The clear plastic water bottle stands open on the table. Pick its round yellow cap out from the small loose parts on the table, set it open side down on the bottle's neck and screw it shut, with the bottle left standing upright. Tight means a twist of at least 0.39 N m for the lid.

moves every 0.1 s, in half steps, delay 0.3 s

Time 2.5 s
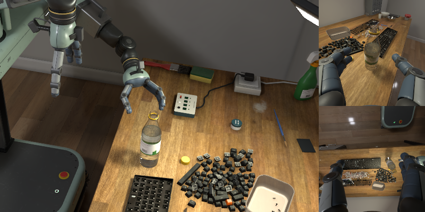C538 R452653471500600500516500599126t500425646i512574647m488574647e435602487 L505715521532535412406499466095t500557645i512445647m488445647e466684586

hold
hold
hold
L500496502
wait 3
Rt500506500i500493500m500493500 L502514492t500494500i500505500m500505500
Rt500512500i500488500m500488500 L505530482
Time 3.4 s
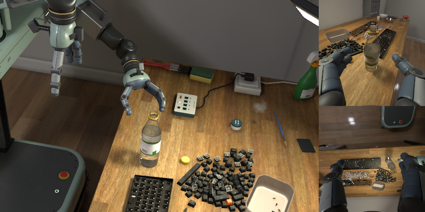C538 R452653471500600500516500599126t500425646i512574647m488574647e435602487 L505715521532534411406500466095t500557645i512445647m488445647e466684586

Rt500511500i500489500m500489500 L507542474
Rt500509499i500490499m500490499 L511544470t500495500i500503500m500503500
Rt500507500i500489500m500489500 L511544466t500499500i500501500m500501500
Rt500506500i500489500m500489500 L513542460t500495500i500506500m500506500
Rt500506500i500488500m500488500 L513536460t500502500i500501500m500501500
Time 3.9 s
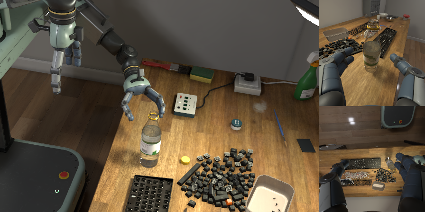C538 R452653471500600500516500599105t500438646i512560647m488560647e435602487 L506721517532534411406500466084t500551645i512450647m488450647e468689583

Rt500507500i500489500m500489500 L515528460t500497500i500505500m500505500
Rt500507500i500489500m500489500 L513522464i500505500m500505500
Rt500508500i500495500m500495500 L511516468t500496500
Rt500509500i500496500m500496500 L507508480t500497500i500505500m500505500
Rt500509500 L504502490t500497500i500505500m500505500
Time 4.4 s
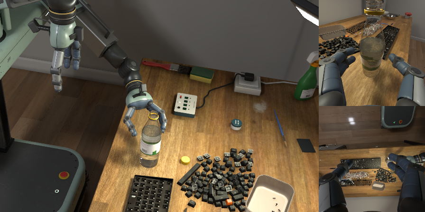C538 R452653471500600500516500599078t500448646i512543647m488543647e435602487 L509729509532534411406500466076t500548645i512455647m488455647e471697575

Rt500499500i500497500m500497500 Lt500497500i500505500m500505500
Rt500507499i500491499m500491499 Lt500495500i500505500m500505500
Rt500503500i500497500m500497500 Lt500495500i500505500m500505500
Rt500514498i500492499m500492499 Lt500495500i500500499m500505500
Rt500501500i500504500m500504500 Lt500495500i500499500m500499500
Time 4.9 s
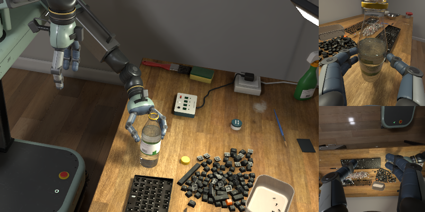C538 R452653471500600500516500599066t500456646i512539647m488539647e435602487 L510730506532534411406500466065t500544645i512461647m488461647e472698572

Rt500498500 Lt500499500i500501500m500501500
Lt500492499i500509500m500508499
R504502502 Lt500483497i500516498m500516497
R526518511 Lt500477494i500519496m500520495
R551540522500500498500 L500498502m500518496
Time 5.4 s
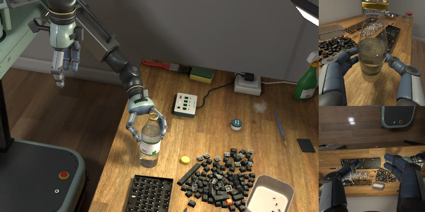C538 R452653471500600500516500599060t500461645i512538646m488538646e435602487 L510730506532534411406500466058t500538645i512463647m488463647e472698572

R577560534500502496500 L502494510t500476494i500519496m500520496
R593572539 L503490520
R603578543498502496500 L507490538
R605582545498502496500 L508490552
R606582547498502494500 L510494564
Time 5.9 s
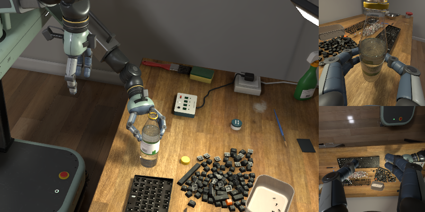C538 R461660474501600500516500599061t500460645i512538646m488538646e441607489 L510730507532534411406500466051t500535645i512467646m488467646e472698572

R606584547500502494500 L508494568
R608582547500502494500 L510496568
R605584545500502494500 L510496568
R605582545 L510496568
R605582545500502496500 L510496568
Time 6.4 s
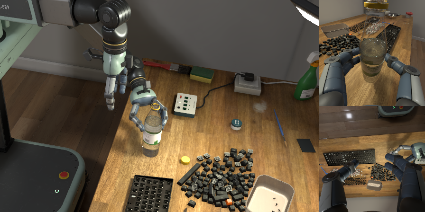C538 R487681485504600499518500598061t500460645i512538646m488538646e463624497 L512729520532534411406500466051t500535645i512467646m488467646e473696584

R605582545500502494500 L510496566
R605584545500504494500 L510498560
R603584545 L505502546
R603586543498502494500 L505506532
R599590541498502494500 L503506516
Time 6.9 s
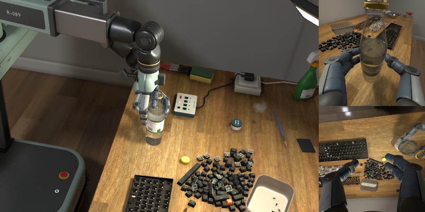C538 R510699494507600499520500598061t500460645i512538646m488538646e483639504 L514729534532534411406500466051t500535645i512467646m488467646e475696596

R593598537
R585606533500502496500
R577614528500502494500
R563618520
R548616514500502494500
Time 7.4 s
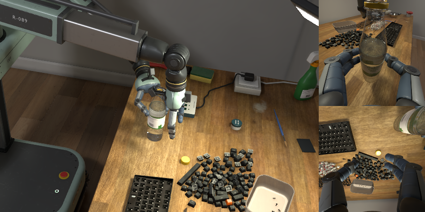C538 R530718502509600497521501598061t500460645i512538646m488538646e498652510 L515730538532534411406500466051t500535645i512467646m488467646e475697599

R530604507
R518584501
R508550500
R504522500
hold
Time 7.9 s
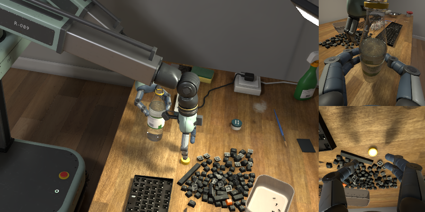C538 R542744506512599497523500597061t500460645i512538646m488538646e511677513 L515730538532534411406500466051t500535645i512467646m488467646e475697599

hold
hold
hold
hold
R500494500
hold
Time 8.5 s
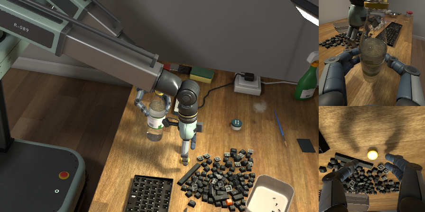C538 R543747506512599497523500597061t500460645i512538646m488538646e511680513 L515730538532534411406500466051t500535645i512467646m488467646e475697599

hold
hold
Rt500506500i500494500m500494500
R498502500t500501500i500499500m500499500
R496508502t500506500i500496500m500496500
R496512502t500505500i500495500m500495500
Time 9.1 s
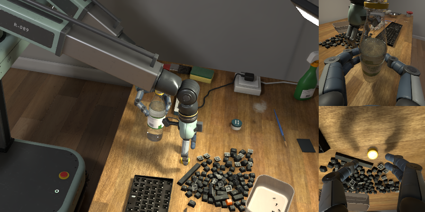C538 R543747506512599497523500597061t500460645i512538646m488538646e511680513 L515730538532534411406500466051t500535645i512467646m488467646e475697599

R496512502500500502500
R498512502t500505500i500495500m500495500
R498512502t500505500i500495500m500495500
R498512502t500505499
R498512500t500502500
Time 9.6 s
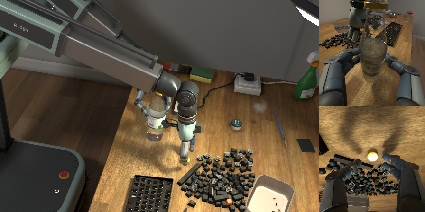C538 R542749506512599497523500597047t500467645i512532646m488532646e511681513 L515730538532534411406500466051t500535645i512467646m488467646e475697599

R498512500t500505499i500497499m500497499
R498512500t500499500i500499500m500499500
R500512500
R500512500t500498501i500501501m500501501
R500512500
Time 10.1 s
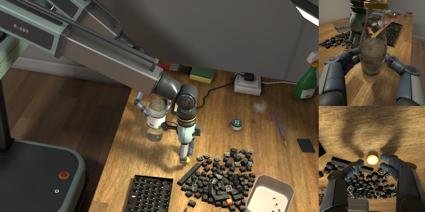C538 R542752506511599497523500597036t500474645i512527646m488527646e511684513 L515730538532534411406500466051t500535645i512467646m488467646e475697599

R498512500
R500498500
hold
L500496500
hold
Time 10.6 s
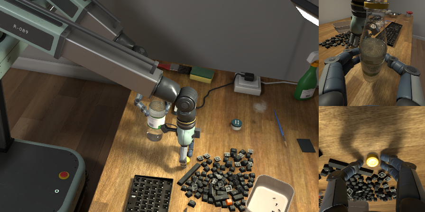C538 R542754506512599498523500597039t500472646i512527646m488528647e511686513 L515730538532534411406500466051t500535645i512467646m488467646e475697599

hold
hold
hold
Rt500506500i500495500m500494500
hold
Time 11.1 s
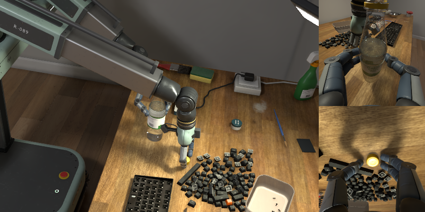C538 R542754506511599497522500597039t500472646i512527647m488528647e511686513 L515730538532534411406500466051t500535645i512467646m488467646e475697599

R498498500t500506500i500495500m500494500
Rt500506500i500495500m500494500
Rt500506500i500495500m500494500
Rt500501500i500494500m500499500
R500498500t500505498i500496499m500496498
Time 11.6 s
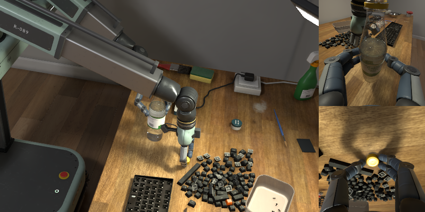C538 R542754506511599497523500597027t500478646i512522647m488522647e511686513 L515730538532534411406500466051t500535645i512467646m488467646e475697599

Rt500510496i500494498m500492497
Rt500514494i500492496m500490496
Rt500513495i500491497
Ri500490497m500490497
hold
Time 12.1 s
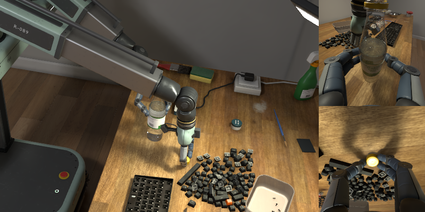C538 R542754506511599497523500597023t500480645i512521647m488520647e511686513 L515730538532534411406500466051t500535645i512467646m488467646e475697599

hold
R486498504500502504500
R474498509502502506500
R464498511502500508500
R462498509502500508500t500509497i500493498m500492498
R472498507502500508500t500503499i500497499m500497499
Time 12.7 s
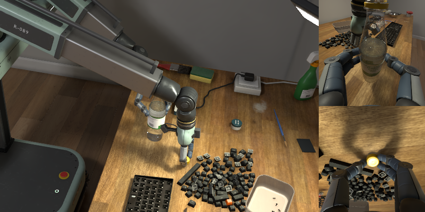C538 R541754506510599497523500597023t500480645i512521647m488520647e511686513 L515730538532534411406500466051t500535645i512467646m488467646e475697599

R486498504500500506500t500499500i500501500m500501500
R498498502500500506500t500497500i500503500m500503500
R502498500502500508500t500495500i500505500m500505500
R502498500502500508500t500493500i500507500m500506500
R500498500502500508500t500495500i500503500
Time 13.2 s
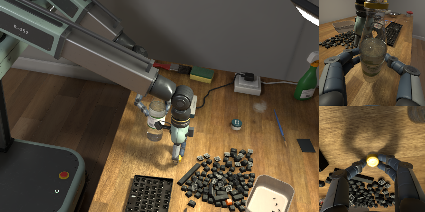C538 R535754508505600499523500597026t500479645i512522647m488521647e509685514 L515730538532534411406500466051t500535645i512467646m488467646e475697599

R500498500m500502500
hold
hold
hold
R498500502t500501500i500499500m500499500
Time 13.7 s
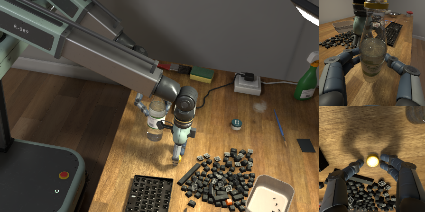C538 R535754508500600500523500597038t500472645i512527647m488527647e512685513 L515730538532534411406500466051t500535645i512467646m488467646e475697599

Rt500504499i500497499m500496499
R498502502t500505500i500495500m500495500
Rt500505500i500495500m500495500
Rt500504500i500496500m500495500
Rt500504500i500495500m500495500
Rt500504500i500495500m500495500
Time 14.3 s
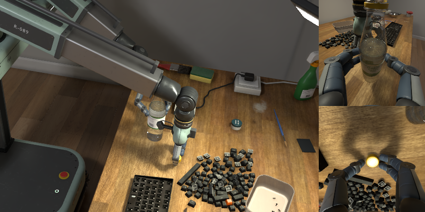C538 R535754508500600500523500597030t500476645i512523647m488523647e512686513 L515730538532534411406500466051t500535645i512467646m488467646e475697599

Rt500501500i500499500m500499500
Rt500505499i500497499m500496499
Rt500509496i500493497m500493497
Rt500512495i500491497m500491497
hold
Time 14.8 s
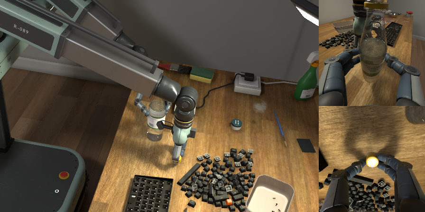C538 R535754508500600500523500597025t500478646i512521647m488520647e512686513 L515730538532534411406500466051t500535645i512467646m488467646e475697599

Rt500512496i500491497
Rm500491497
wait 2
R498464502500494500500
R498428504500486500500
R494392508500468500500
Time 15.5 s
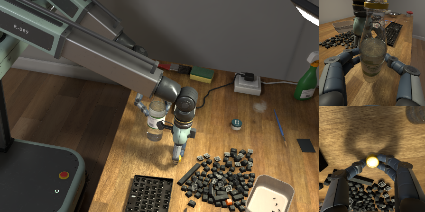C538 R535755508500600500523500597023t500480645i512520646m488519646e512686513 L515730538532534411406500466051t500535645i512467646m488467646e475697599

R492378512500448500500
R491370516500432500500
R489368518500426502500
R487370520500426502500
R485370524500426500500
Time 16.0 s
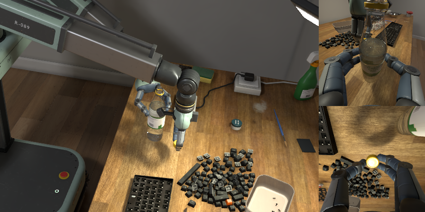C538 R534737509500600500502500600023t500480645i512520646m488519646e510673514 L515730538532534411406500466051t500535645i512467646m488467646e475697599

R481374529500426500500
R475378539500426500500
R466390553500426502500
R456408571500426502500
R445440588500428500500
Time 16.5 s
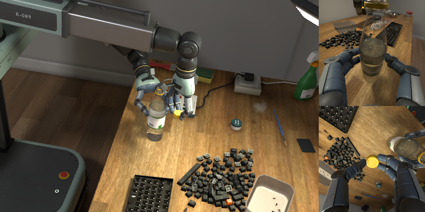C538 R530706515500600500443500582023t500480645i512520646m488519646e506644520 L515730538532534411406500466051t500535645i512467646m488467646e475697599

R441472596502432500500
R447502584502448500500
R458518563500468502500
R475520537500484500500
hold
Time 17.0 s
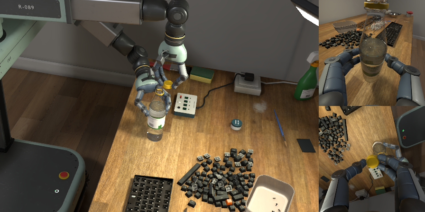C538 R521694531500600500412500547023t500480645i512520646m488519646e497634532 L515730538532534411406500466051t500535645i512467646m488467646e475697599

hold
R500498502
hold
hold
hold
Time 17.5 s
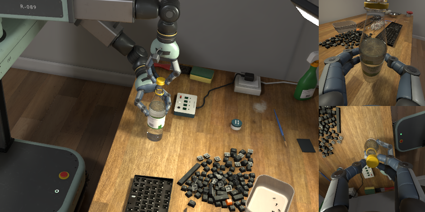C538 R516697538500600500407500537023t500480645i512520646m488519646e491637539 L515730538532534411406500466051t500535645i512467646m488467646e475697599

R498500498
R498504494
R498506492
R498508490
R498508490
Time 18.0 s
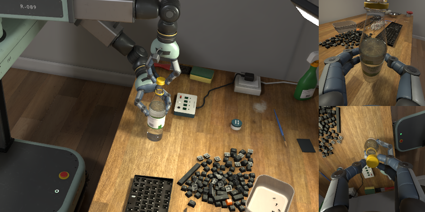C538 R516697538500600500407500537023t500480645i512520646m488519646e491637539 L515730538532534411406500466051t500535645i512467646m488467646e475697599

R498508490
R498508490
R498508494
R500510500
R502510504
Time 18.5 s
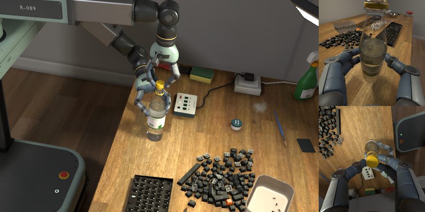C538 R516699535500600500407500537023t500480645i512520646m488519646e491639537 L515730538532534411406500466051t500535645i512467646m488467646e475697599

R502510504
R500508502
R498508500
R498508500
R500506500
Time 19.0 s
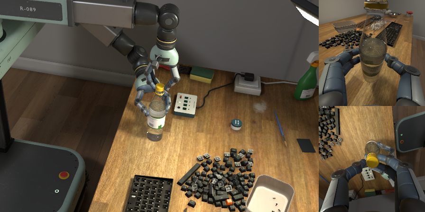C538 R516702535500600500407500537023t500480645i512520646m488519646e491640537 L515730538532534411406500466051t500535645i512467646m488467646e475697599

R500504500
hold
hold
L500500500t500485497i500511498m500512498
Lt500497500i500503500m500503500
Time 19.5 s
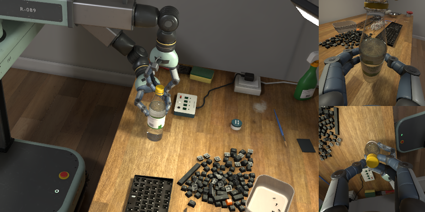C538 R516703535500600500407500537023t500480645i512520646m488519646e491642537 L515730538532534411406500466051t500535645i512467646m488467646e475697599

Lt500502500i500499500m500499500
Lt500503500i500497500m500497500
Lt500505500i500493500m500493500
Lt500506500i500492500m500492500
Li500494500
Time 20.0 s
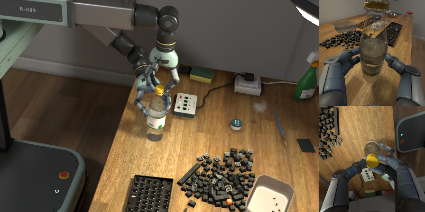C538 R516703535500600500407500537022t500480645i512520646m488519646e491642537 L515730538532534411406500466057t500539645i512465646m488465647e475697599

Lt500502500i500497500m500497500
hold
L502496494t500499500
L502496490t500495500i500505500m500505500
hold
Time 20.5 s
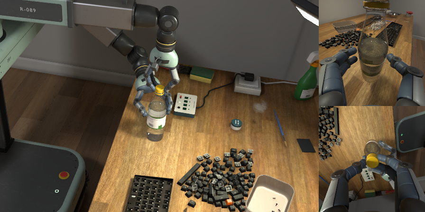C538 R516703535500600500407500537022t500480645i512520646m488519646e491642537 L515731538532534411406500466069t500544645i512458647m488458647e476697599

Lt500495500i500505500m500505500
Lt500495500i500505500m500505500
Lt500500501i500505500m500501500
Lt500499500i500501500m500501500
Lt500489498i500507499m500508499
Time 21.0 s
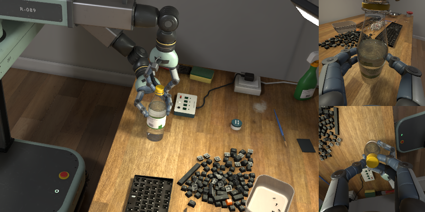C538 R516703535500600500407500537022t500480645i512520646m488519646e491642537 L515730537532534411406500466060t500539645i512463647m488462647e476697598

Lt500479496i500513498m500515498
Lt500475494i500518496m500519496
Lt500477494
Lt500476494i500520496m500520496
hold
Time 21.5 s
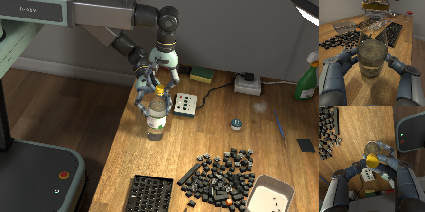C538 R516703535500600500407500537022t500480645i512520646m488519646e491642537 L515730537532534411406500466054t500536645i512465646m488464646e476697598

Li500518497
hold
R500500500500514500500t500516494i500487496m500488496
R500500500500556500500t500526488i500479492m500480493
R500500498500598500500t500531484i500475490m500476490
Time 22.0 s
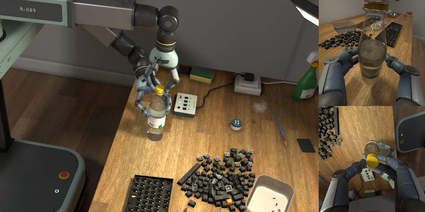C538 R516703535500600500407500537022t500480645i512520646m488519646e491642537 L515730537532534411406500466051t500534645i512467646m488465646e476697598

R498500498500628500500m500476490
R498500498500636500500m500476490
R498498498500640500500
R498498498500640500500
R498498498498640500500 L500498500
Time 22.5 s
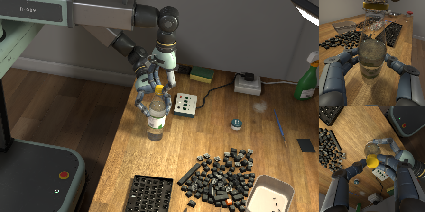C538 R516704535500600500451500587021t500481645i512519646m488519646e491642537 L515730537532534411406500466051t500534645i512467646m488465646e476697598

R498500498498638500500
R496500498498638500500 L500498500
R496500500500640500500
R496500500500640500500
R496500500500640500500
